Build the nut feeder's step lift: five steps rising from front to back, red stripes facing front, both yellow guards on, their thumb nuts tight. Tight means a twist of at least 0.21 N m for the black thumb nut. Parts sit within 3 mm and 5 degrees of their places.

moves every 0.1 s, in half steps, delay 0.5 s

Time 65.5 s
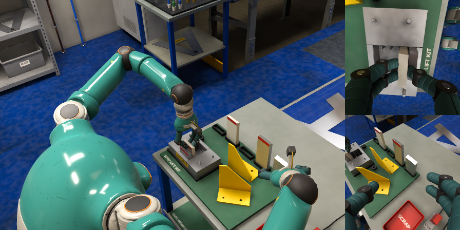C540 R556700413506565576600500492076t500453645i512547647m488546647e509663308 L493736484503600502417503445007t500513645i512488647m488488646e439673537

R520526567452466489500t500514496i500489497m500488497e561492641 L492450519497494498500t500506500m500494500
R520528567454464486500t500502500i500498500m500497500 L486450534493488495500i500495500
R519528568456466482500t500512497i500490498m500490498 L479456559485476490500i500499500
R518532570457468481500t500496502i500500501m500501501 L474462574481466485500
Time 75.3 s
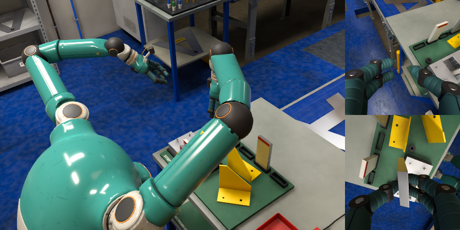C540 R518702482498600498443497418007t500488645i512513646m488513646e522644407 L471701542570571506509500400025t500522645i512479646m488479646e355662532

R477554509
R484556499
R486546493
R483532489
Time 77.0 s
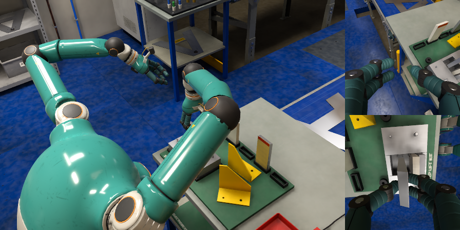C540 R498723488497600498417496445007t500488645i512513646m488513646e516648418 L471700542570571506509500400025t500522645i512479646m488479646e356662532

R494500491
R496504495
R498506499
R500508500
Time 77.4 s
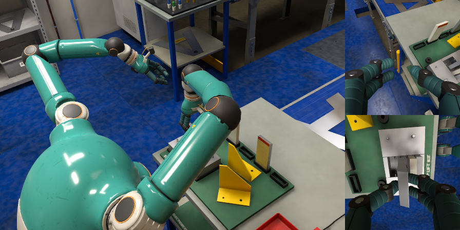C540 R497723487497600497417496445007t500488645i512513646m488513646e517647417 L471700542570571506509500400025t500522645i512479646m488479646e356662532

R500508500
R498506499
R498506499
R500508500
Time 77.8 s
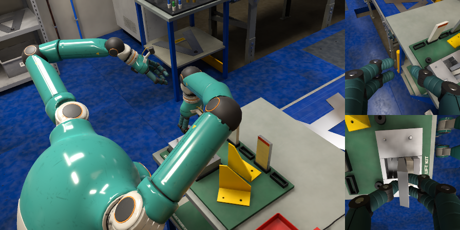C540 R496725485497600497417496444007t500488645i512513646m488513646e517647416 L471700542570571506509500400025t500522645i512479646m488479646e356662532

R500508500
R500506500
R500506500
R500508500
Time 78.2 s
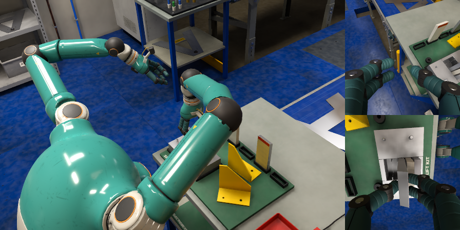C540 R496727485497600497417496444007t500488645i512513646m488513646e517648417 L471700542570571506509500400025t500522645i512479646m488479646e356662532

R500508500
R500508500
R498506499
R499506497
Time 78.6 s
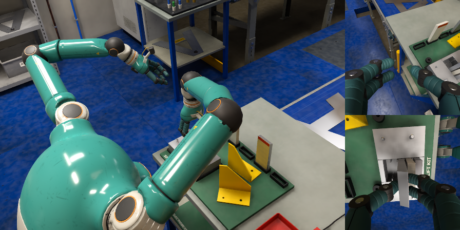C540 R496730485496600497417495444007t500488645i512513646m488513646e518650417 L471700542570571506509500400025t500522645i512479646m488479646e356662532

R501506498
R500508500
R500508500
R500508500t500527484i500475487m500475487e495500507
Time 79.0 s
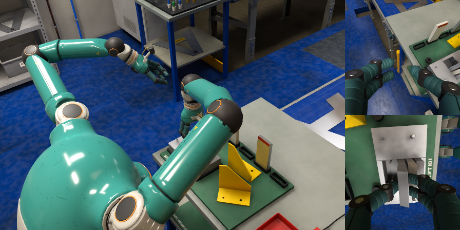C540 R496732485496600497417495444007t500488645i512513646m488513646e518651418 L471700542570571506509500400025t500522645i512479646m488479646e356662532

R498506499
R498496499
hold
R500496500
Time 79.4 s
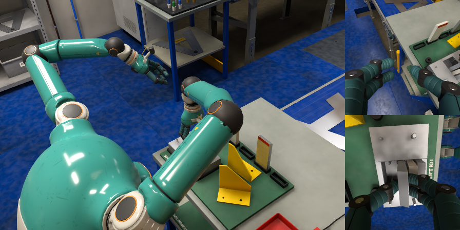C540 R496735485496600497417495444007t500488645i512513646m488513646e518652418 L471700542570571506509500400025t500522645i512479646m488479646e356662532

hold
hold
hold
R500500500t500519491i500484493m500484493 L520504492500506500500t500504500i500497500m500497500
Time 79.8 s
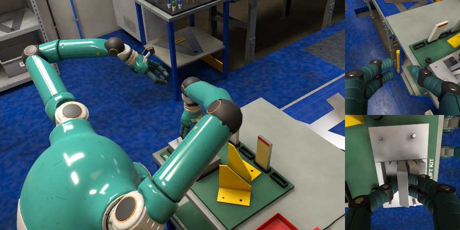C540 R496735485496600497417495444007t500488645i512512646m488513646e518652419 L471701542570571506509500400025t500522645i512479646m488479646e356662532

Rt500505499i500496499m500496499 L542512480500516500500
Rt500499500i500501500m500501500 L564518474499526502500m500497500
R498496499t500498499i500502500m500502500 L576522470501536503500t500501500
R498480499t500498499i500504500m500504500 L580524468502544501500
R502460497498498499500t500495499i500506500m500506500 L579522469502546501500
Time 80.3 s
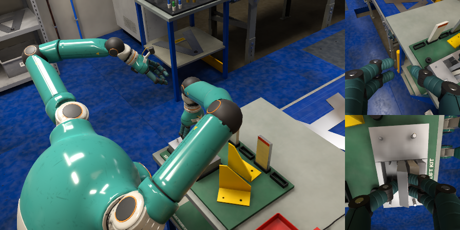C540 R496735485496600497417495444007t500488645i512512646m488513646e518651419 L471700542570571506509500400025t500522645i512479646m488479646e356662532

R513452487497492498500t500494500i500507500m500507500 L578520471502548501500
R522456474495484497500i500504500m500504500 L579522469501550503500
R537466457493472493500 L579522469502550504500e617530517
R546474444490458490500t500499500 L582522469503550502500e619530506
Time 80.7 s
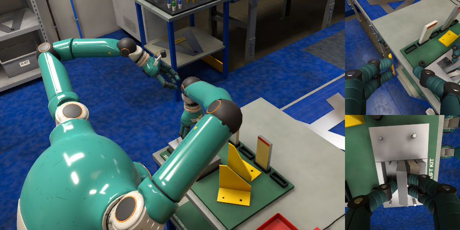C540 R496734485496600497417495444012t500485646i512514646m488514646e518651419 L484704536569572493490499400032t500525645i512476647m488476647e369664540

R548478441487450487500t500499500 L582522469503548499500e622532496
R547478442487446484500 L583524467503544499500
R543480444489446480500 L581524466503538499500
R542480446492444480500 L578526464502532501500
